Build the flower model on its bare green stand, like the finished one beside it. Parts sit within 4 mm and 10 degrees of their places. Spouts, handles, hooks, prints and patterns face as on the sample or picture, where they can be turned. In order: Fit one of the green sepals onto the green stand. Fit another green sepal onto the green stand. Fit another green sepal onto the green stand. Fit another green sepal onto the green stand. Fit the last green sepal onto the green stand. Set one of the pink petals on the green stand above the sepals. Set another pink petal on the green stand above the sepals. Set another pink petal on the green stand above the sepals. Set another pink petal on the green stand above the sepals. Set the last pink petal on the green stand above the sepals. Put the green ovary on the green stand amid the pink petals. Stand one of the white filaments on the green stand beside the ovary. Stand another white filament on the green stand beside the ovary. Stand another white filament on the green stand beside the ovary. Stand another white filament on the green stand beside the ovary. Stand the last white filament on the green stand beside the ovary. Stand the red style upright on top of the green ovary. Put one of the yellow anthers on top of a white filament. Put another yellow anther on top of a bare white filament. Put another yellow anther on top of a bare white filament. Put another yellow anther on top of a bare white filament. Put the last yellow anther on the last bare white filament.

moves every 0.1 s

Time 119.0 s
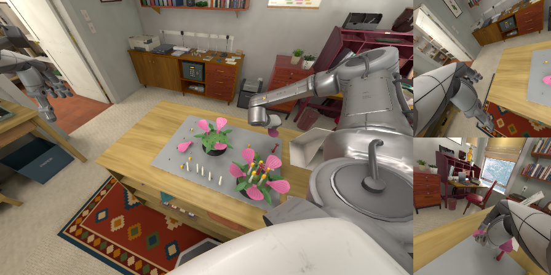C547 R591636400518591538596476513001t517538633i518561635m507549568r489546560e605537340 L401552332500600500541500409104t509510633i525388635m506387635r489387631e354535249 E475547

R470498494492485494500t503526489
R470498494492485494500t503526489
R470498494492485495500t503526489e485495509
R471498494492485496500t503526489
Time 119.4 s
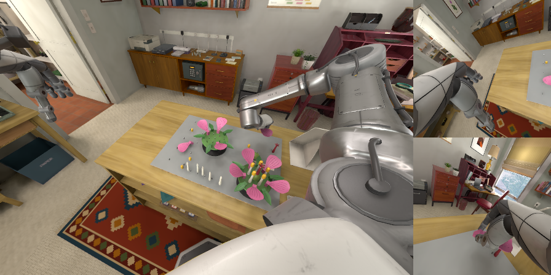C547 R578636397518593531588471537001t517538633i518561635m507549568r489546560e600536344 L401552332500600500541500409104t509510633i525388635m506387635r489387631e354535249 E475547

R470498494492484496500t503526489
R470498493493484496500t503526489
R470498493493484496500t503526489
R471498494492484497500t503526489
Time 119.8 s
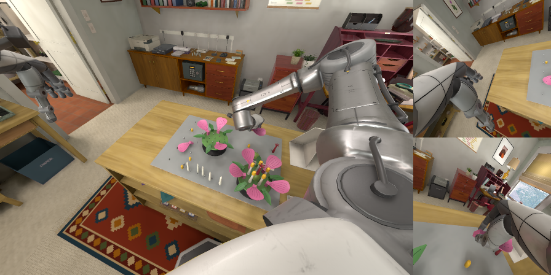C547 R567636395517595525577471557001t517538633i518561635m507549568r489546560e595534346 L402552332500600500541500409104t509510633i525388635m506387635r489387631e354535249 E475547

R471498495492484497500t503526489
R470498494493484497500t503526489
R470498494493484498500t503526489
R470498494492484498500t503526489
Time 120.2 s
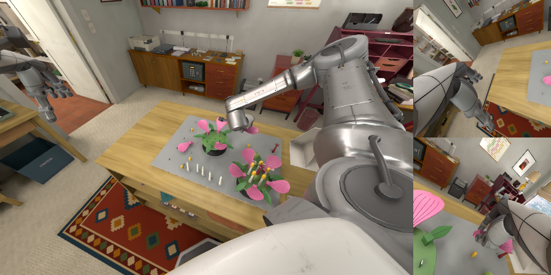C547 R552635393516597517557477579001t517538633i518561635m507549568r489546560e591533348 L402552332500600500541500409104t509510633i525388635m506387635r489387631e354535249 E475547

R471498494492484499500t503526489
R471498494493484499500t503526489
R471498494493483499500t503526489
R471499494492483499500t503526489e488493504
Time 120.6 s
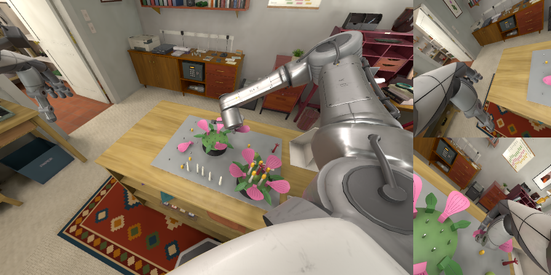C547 R540635391515598510535485592001t517538633i518561635m507549568r489546560e587531350 L402552332500600500541500409104t509510633i525388635m506387635r489387631e354535249 E475547

R471500494492484500500t504526489
R474502495493485500500t504526489
R479504495495487500500t504526489
R488508497497492501500t504526489
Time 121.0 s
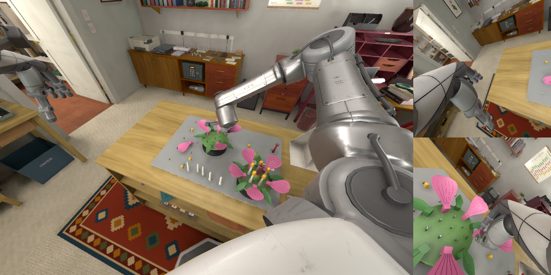C547 R529636389515599503514495599001t517538633i518561635m507549568r489546560e582530351 L402552332500600500541500409104t509510633i525388635m506387635r489387631e354535249 E475547

R496511498t504526489
R500508499499499501500t504526489
Rt504526489
Rt504527489
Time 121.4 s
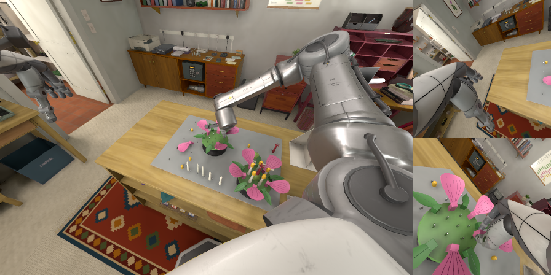C547 R527640388514599502511497599001t517538633i518561635m507549568r489546560e582532352 L402552332500600500541500409104t509510633i525388635m506387635r489387631e354535248 E475547

Rt504527489
Rt504526489
Rt504526489
hold
R501500499
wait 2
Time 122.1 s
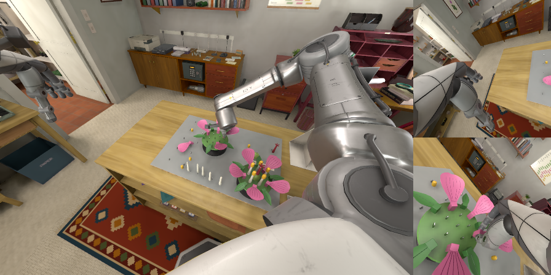C547 R528640388514599502511497599001t517538633i518561635m507549568r489546560e582532352 L402552332500600500541500409104t509510633i525388635m506387635r489387631e354535249 E475547

hold
R501500500500502498500
R503502500500503498500
R502502500
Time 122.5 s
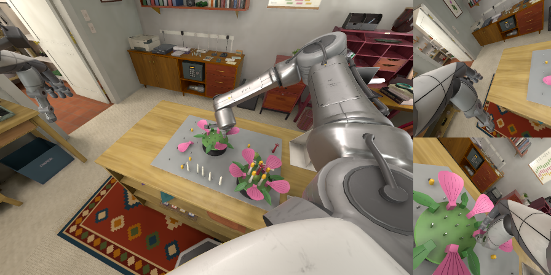C547 R528641389515599501513497599001t517538633i518561635m507549568r489546560e581532352 L402552332500600500541500409104t509510633i525388635m506387635r489387631e354535249 E475547

R501502499500501499500
hold
R500500498
R500500499
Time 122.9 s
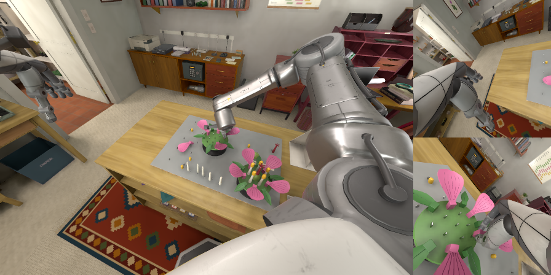C547 R528642389516599501514497599001t517538633i518561635m507549568r489546560e580533353 L402552332500600500541500409104t509510633i525388635m506387635r489387631e354535249 E475547

R500501499
R500503499
R500504499
hold
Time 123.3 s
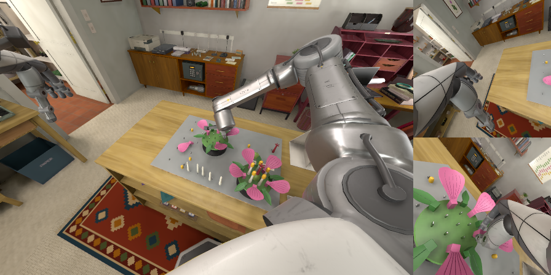C547 R528643389516599501514497599001t517538633i518561635m507549568r489546560e580534353 L402552332500600500541500409104t509510633i525388635m506387635r489387631e354535249 E475547

hold
R501501499
hold
hold
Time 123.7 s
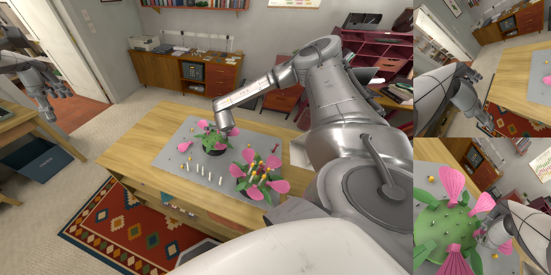C547 R528643389516599501514497599002t516537633i518562635m507549568r489546560e580534353 L402552332500600500541500409104t509510633i525388635m506387635r489387631e354535249 E475547

hold
R500502499501503498500
R499506499501505496500t506528488
R499508499501504496500
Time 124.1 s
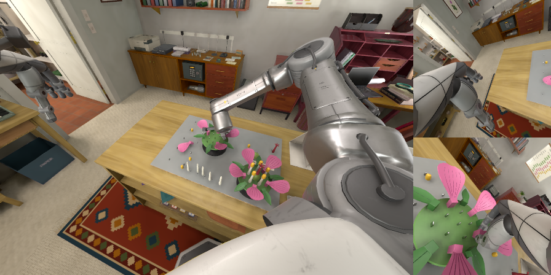C547 R528645389520598501518495598003t516536634i518563635m507549568r489546560e577535354 L402552332500600500541500409104t509510633i525388635m506387635r489387631e354535249 E475547

R500509498
R502508499500500500500
R502508498
R502508499
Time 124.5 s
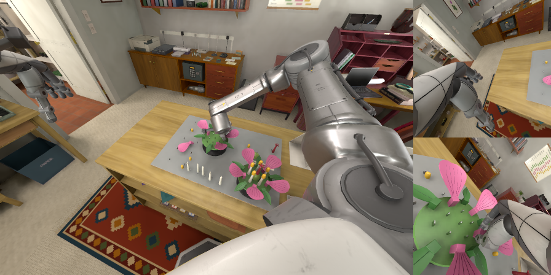C547 R528646389520598502518495598003t516537633i518563635m507549568r489546560e575537356 L402552332500600500541500409104t509510633i525388635m506387635r489387631e354535249 E475547

Rt503527489i505470486
Rt503527489
Rt503528489i505471486
Rt502521492i504478490
R502503499t500507498i501492498
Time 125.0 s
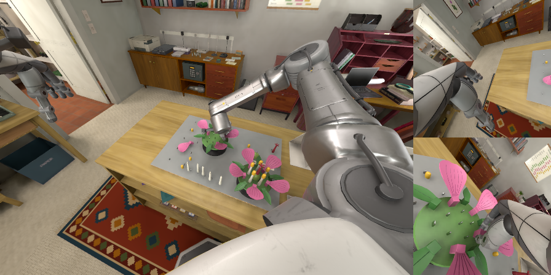C547 R528646390520598501518495598003t516536633i517563635m507549568r489546560e575537356 L401552332500600500541500409104t509510633i525388635m506387635r489387631e354535250 E475547

R501498499t500499500i500501500
hold
R501499499
Rt500500499i500501500
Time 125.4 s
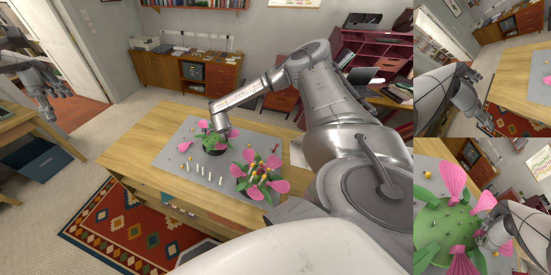C547 R528646389520598501518495598006t516534634i517565635m507549568r489546560e576536355 L402552332500600500541500409104t509510633i525388635m506387635r489387631e354535249 E475547

Rt500498500i500503500
Rt499497500i499504500
R500499499
R499497499i500503500m500500502r500498504
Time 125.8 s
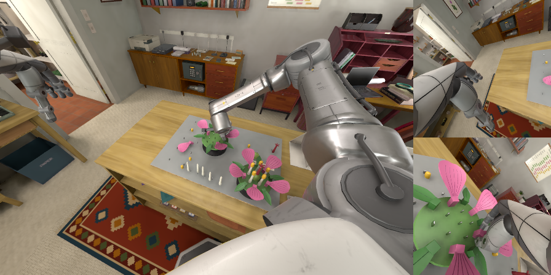C547 R528646389520598501518495598011t515531633i516569635m507549568r489546560e576536355 L402552332500600500541500409104t509510633i525388635m506387635r489387631e354535249 E475547

R494486499501498499500t499495501i500505500m500499508r500499506
R487476499502495497500t499494501i500506500m500499505r500499506
R473476498503490495500m500497505r500499506
R460482498503486493500m500498504r500499505
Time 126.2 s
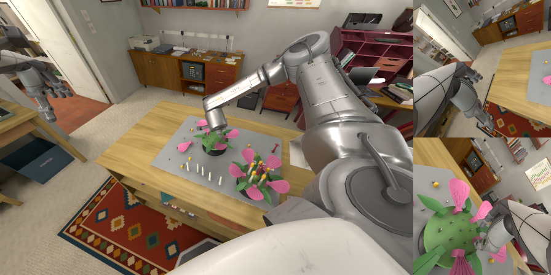C547 R520638389525597506507492599018t514526634i517575635m507546575r489544569e572532355 L402552332500600500541500409104t509510633i525388635m506387635r489387631e354535249 E475547

R453487499503485492500i500501500m500499504e455495507
R452489500504485492500r500500502
R453490499504485491500m500501502
R454491499503485491500
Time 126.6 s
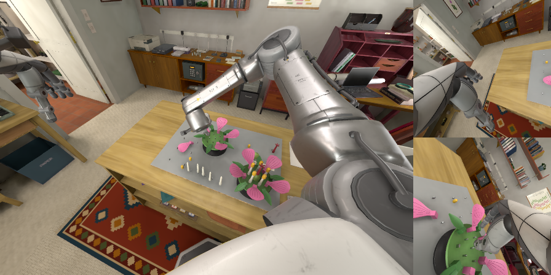C547 R503634390534593516487488598019t514525634i517576636m507546578r489544571e554530357 L402552332500600500541500409104t509510633i525388635m506387635r489387631e355535248 E475547

R453495499502486491500m500501502
R454502499502486490500
R456513499502486490500
R461523499502486490500
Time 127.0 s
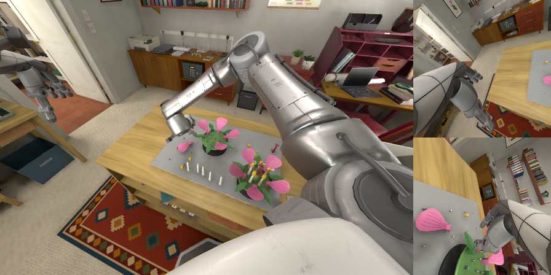C547 R483635391543586526465489593020t514525634i517576636m507547580r489544571e534533357 L402552332500600500541500409104t509510633i525388635m506387635r489387631e354535249 E475547

R471534499501486489500
R480540499501487489500
R489541499501488490500
R495537499501490492500
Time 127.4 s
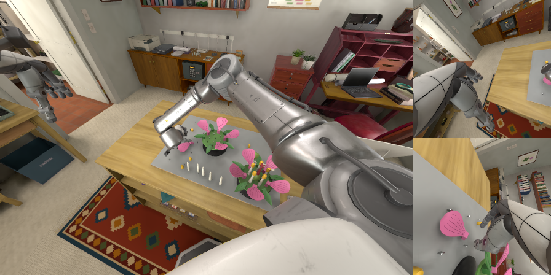C547 R473652391552577537445497583020t514525634i517576636m507547580r489544571e519545354 L402552332500600500541500409104t509510633i525388635m506387635r489387631e355535248 E475547

R500528499500493494500
R502519499500495496500
R501509499
hold
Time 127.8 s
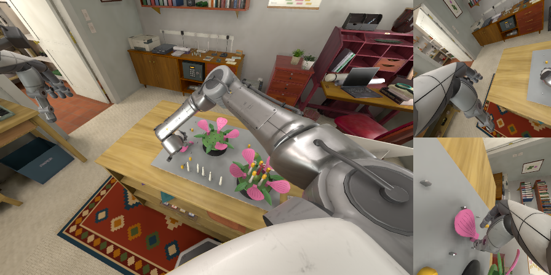C547 R472659391553574540440500580020t514525634i517576636m507547580r489544571e516552352 L402552332500600500541500409104t509510633i525388635m506387635r489387631e355535249 E475547

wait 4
R503500500
hold
hold
hold
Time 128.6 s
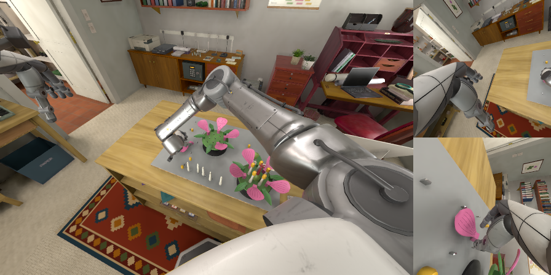C547 R473659391553575540440500580020t514525634i517576636m507547580r489544571e516552352 L402552332500600500541500409104t509510633i525388635m506387635r489387631e355535248 E475547

R506505503t501504500i500496500
R510510506t501506500i500495500
R510510506i500495500
R507506504500499500500t501505500i500495500
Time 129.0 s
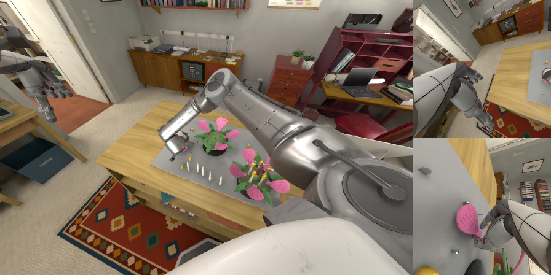C547 R475662393553574540440500580013t515530634i517572636m507547580r489544571e517554353 L402552332500600500541500409104t509510633i525388635m506387635r489387631e355535249 E475547

R504503501t501504500i500495500
Rt501504500i500494500
Rt500504500i500494500
Rt501504500i501494500
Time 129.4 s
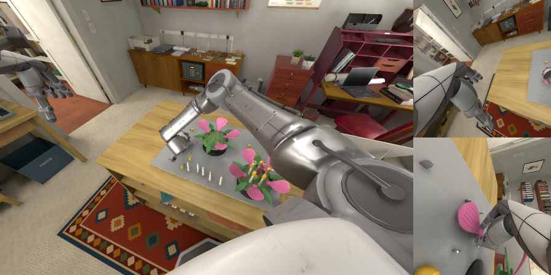C547 R476664394553574541439500579005t516534635i517565636m507547580r489544571e518555353 L402552332500600500541500409104t509510633i525388635m506387635r489387631e355535249 E475547

Rt500506498i501493498
Rt502518494i503483493m500500497r500500497
Rt503528488i505473487
Rt503530487i505472486m500500496r500500497
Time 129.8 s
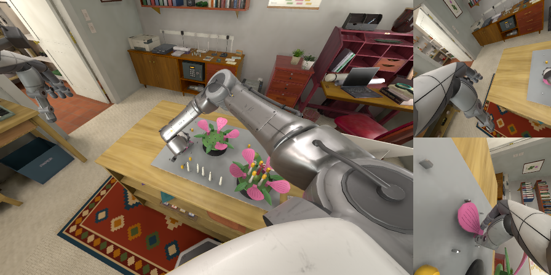C547 R476664393553574541439500579003t516536634i517563635m507547579r489544570e518555353 L402552332500600500541500409104t509510633i525388635m506387635r489387631e355535248 E475547

R501497499t503530487i505471486m500500497r500500497
R501494499t503529488i505471486m500500497r500500497
R501484500t503528488m500500497r500500497
R502473500t503528488m500500497r500501497
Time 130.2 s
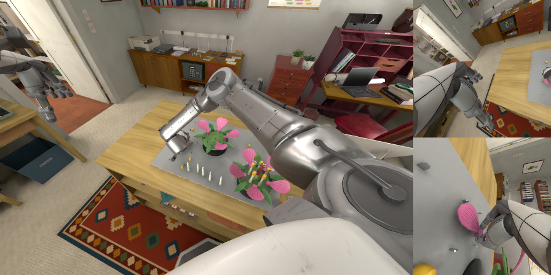C547 R476661393553574541439500579000t517538633i518562635m507547574r489544565e518552353 L402552332500600500541500409104t509510633i525388635m506387635r489387631e355535248 E475547

R501461499t503528488m500500497r500501497
R502454499499501501500t503528488m500500497r500501497
R503456499496501506500t503528488m500500497
R507463499494502511500t503528488m500501497r500501498
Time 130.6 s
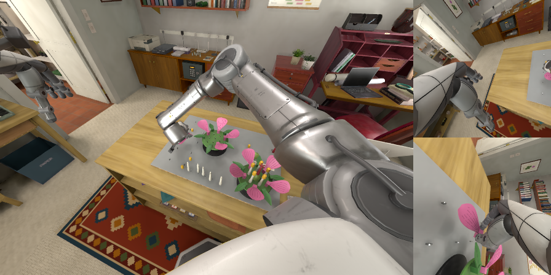C547 R476643393550577539440499580000t517538633i518561635m507547570r489545562e524537355 L402552332500600500541500409104t509510633i525388635m506387635r489387631e355535249 E475547

R513470497492503514500t503528488
R519474496491503515500t503528488r500501499
R525482493491502515500t503528488
R530490491491502515500t503528488
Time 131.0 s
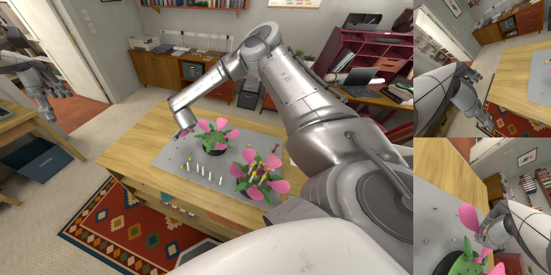C547 R482633391533590528443496582000t517538633i518561635m507548568r489546560e544527357 L402552332500600500541500409104t509510633i525388635m506387635r489387631e354535248 E475547

R532497491491503514500t503528488
R532501491491503514500t503528488
R532504491490503514500t503528488
R531506491490503514500t503528488
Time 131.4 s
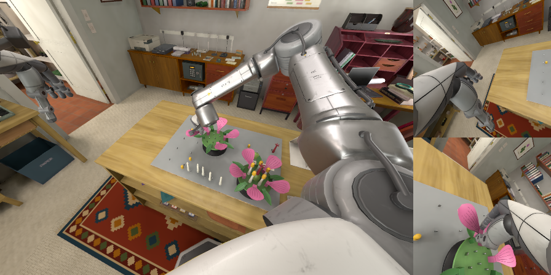C547 R494634387514598514447495585000t517538633i518561635m507548568r489546560e567527355 L402552332500600500541500409104t509510633i525388635m506387635r489387631e354535248 E475547

R527508492491503513500t503528488
R522509493493502511500t503528488i505473487
R513512495495501507500t503528488
R505513497t503528488
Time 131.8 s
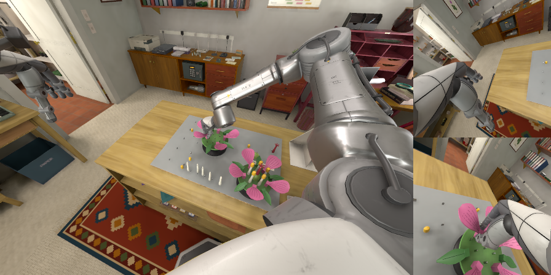C547 R502637384500600504450496587000t517538633i517561635m507548568r489546560e581530352 L402552332500600500541500409104t509510633i525388635m506387635r489387631e354535249 E475547

R500508499t503528488
Rt503528488
R500499499t503528488
Rt503528488
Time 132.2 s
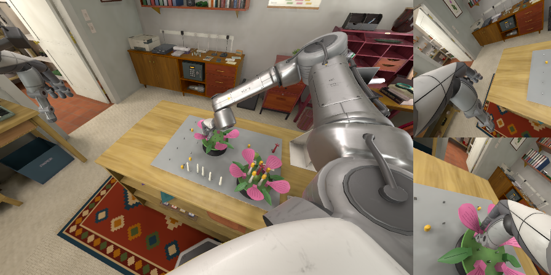C547 R503640384499600503451497587000t517538633i517561635m507548568r489546560e581532352 L402552332500600500541500409104t509510633i525388635m506387635r489387631e354535248 E475547

Rt503528488
Rt503528488
R499499499t503528488
R499499498t503528488
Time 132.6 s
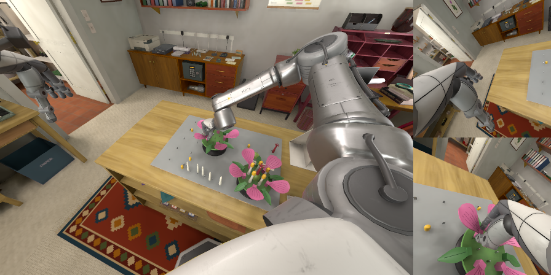C547 R503640384499600503451497587000t517538633i517561635m507548568r489546560e581532352 L402552332500600500541500409104t509510633i525388635m506387635r489387631e354535249 E475547

R499499498t503528488
Rt503528488
Rt503528488
Rt503528488
R501501499t503528488
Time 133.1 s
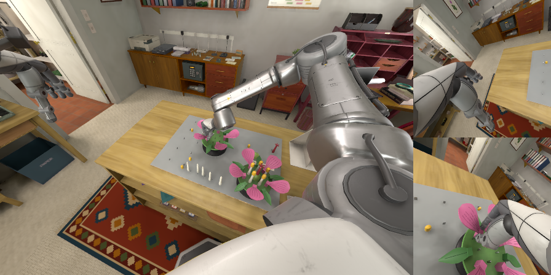C547 R502640383499600503451497587000t517538633i517561635m507548568r489546560e581532352 L402552332500600500541500409104t509510633i525388635m506387635r489387631e354535249 E475547

R501503500t503528488
R501504500t503528488
R501503499t503528488
R501503498t503528488
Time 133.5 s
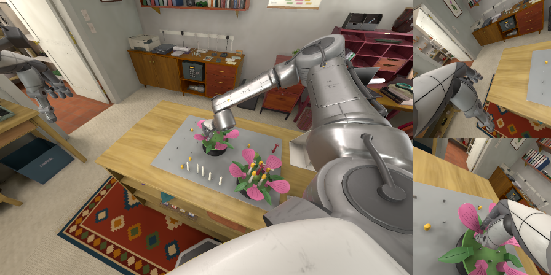C547 R503642384499600503451497587000t517538633i517561635m507548568r489546560e581533353 L402552332500600500541500409104t509510633i525388635m506387635r489387631e354535248 E475547

R500504498t503528488
R500504499t503528488
Rt503528488
Rt503528488
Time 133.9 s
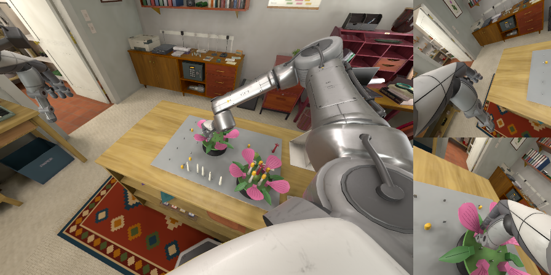C547 R503643384499600503451496587001t517538633i517562635m507548568r489546560e580535353 L402552332500600500541500409104t509510633i525388635m506387635r489387631e354535249 E475547

Rt503528488
Rt503528488
Rt503529488i506471486
Rt503529488
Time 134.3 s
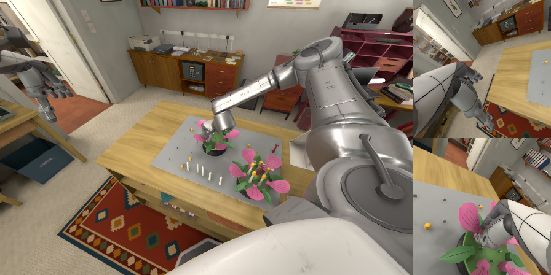C547 R503644384499600503451497587002t516537634i517563635m507548568r489546560e580535353 L402552332500600500541500409104t509510633i525388635m506387635r489387631e354535249 E475547

R501502499501501501500t503529488
R502506499501501502500t503530487
R502509498t503530487
R502510499t503530487
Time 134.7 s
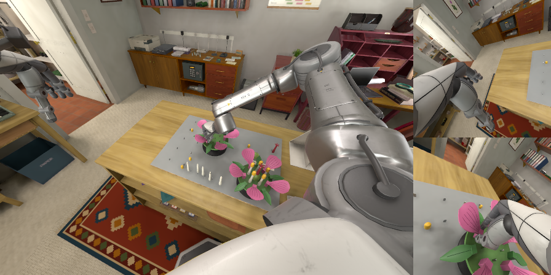C547 R503646384497600504451495587002t516537634i517563635m507548568r489546560e581537353 L402552332500600500541500409104t509510633i525388635m506387635r489387631e354535249 E475547

R501508499t503530487
R502508498t503530487
R502509499t503529488
Rt503529488
Rt503529488
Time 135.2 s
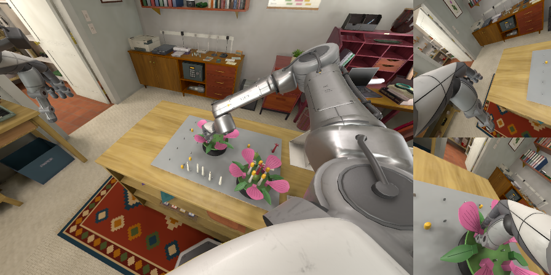C547 R503646384496600504451495587002t516537634i517563635m507548568r489546560e581538354 L401552332500600500541500409104t509510633i525388635m506387635r489387631e354535250 E475547

Rt503529488
R502507499t502523491i504477490
R501503499t500508498i501492498
R501499499t500499500i500501500
R501499499
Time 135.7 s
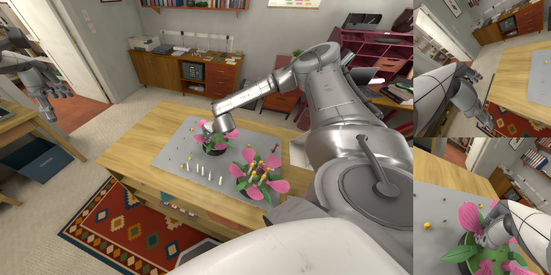C547 R503646384497600504451495587005t516535634i517565636m507548568r489546560e581537353 L401552332500600500541500409104t509510633i525388635m506387635r489387631e354535249 E475547

hold
Rt500500499i500501500
Rt500498500i500502500
Rt499496500i499505499m500500502r500499503
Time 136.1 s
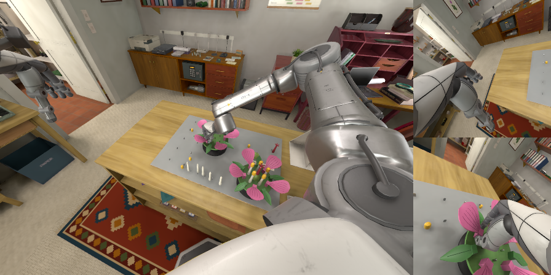C547 R503646384497600504451495587007t516534633i517567636m507548568r489546560e581537353 L402552332500600500541500409104t509510633i525388635m506387635r489387631e354535249 E475547

R500499499m500497505r500498506
R500496499500501500500t500498501m500499507r500497507
R503483498500503500500t499496500i500504500m500500504r500499506
R509470497500506500500t499494500i500506500m500500503r500500505
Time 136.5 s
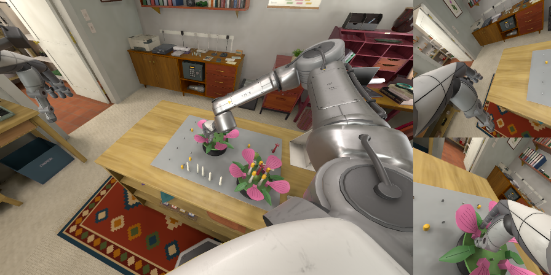C547 R504641383497600504454495589014t515529634i516573635m507547575r489544569e582536352 L402552332500600500541500409104t509510633i525388635m506387635r489387631e354535248 E475547

R524467494499511500500t499491500i500508501m499500502r500500503e519477489
R540472490499515500500t498490500i500510500m499500502e528479484
R549478488499517500500t498490500i500509500m500500502r500500501
R551483489499518500500i500506500m500501504
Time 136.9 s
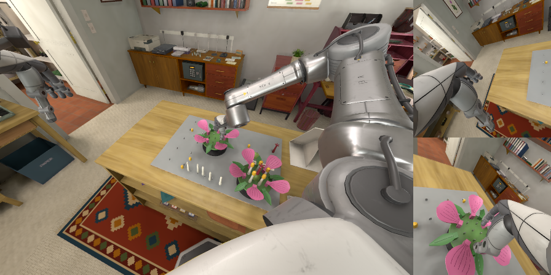C547 R520630380497600504475496597032t513517634i516584635m507546578r489544571e595527345 L402552332500600500541500409104t509510633i525388635m506387635r489387631e354535249 E475547

R552485489498518500500
R552486488498518499500t500499500
R552487488499518499500
R552489488499518499500
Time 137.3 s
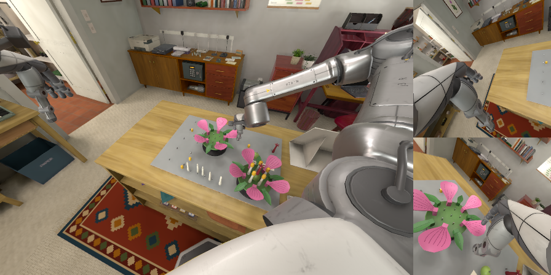C547 R542624375498600503501497600035t513515634i516586635m507547580r489544571e611523333 L401552332500600500541500409104t509510633i525388635m506387635r489387631e354535249 E475547

R553496488499518499500
R553504488499518499500
R548516489498518499500
R542528491499518499500e503507499
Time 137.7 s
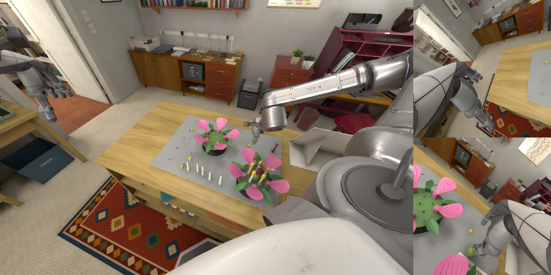C547 R561627371498600501524499597035t513515634i516586635m507548580r489544571e621523322 L401552332500600500541500409104t509510633i525388635m506387635r489387631e354535249 E475547

R532539493499518499500e492512514
R521545495499517499500e482519526
R513546497500516499500
R507541497500514499500
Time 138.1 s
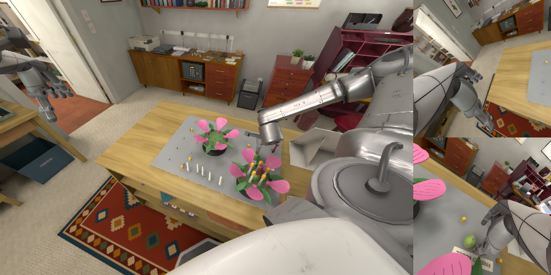C547 R573648369499600500551500586035t513515634i516586635m507548580r489544571e617531330 L401552332500600500541500409104t509510633i525388635m506387635r489387631e354535249 E475547

R502530497500510499500
R500520498500506499500
R500510498
hold
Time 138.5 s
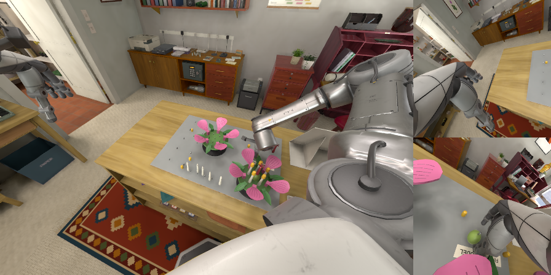C547 R573656368500600500557500582035t513515634i516586635m507548580r489544571e612538336 L402552332500600500541500409104t509510633i525388635m506387635r489387631e354535249 E475547

R499498499
hold
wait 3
R499499499
hold
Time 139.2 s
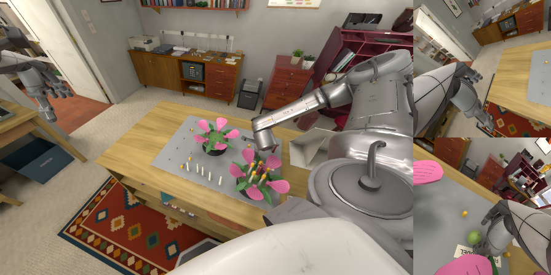C547 R573655369500600500557500582035t513515634i516586635m507548580r489544571e611538336 L401552332500600500541500409104t509510633i525388635m506387635r489387631e354535249 E475547

hold
hold
R501506498t501503500i500496500
R501513498t501504500i500495500
